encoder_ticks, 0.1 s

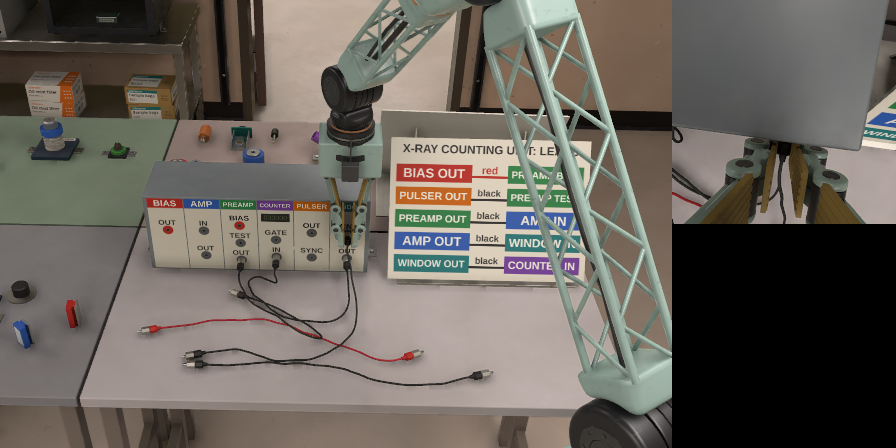R joints 57 32 108 -2 40 33, 420 -611 125, -1 -2 -100, -100 -2 1, 13. Torso joints 33. Camera 433 691 1087, 1 -81 -58, -100 -2 2
2696,2409,3272,2030,2501,2427,13,33

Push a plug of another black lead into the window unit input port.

2701,2415,3261,2020,2489,2430,0,32
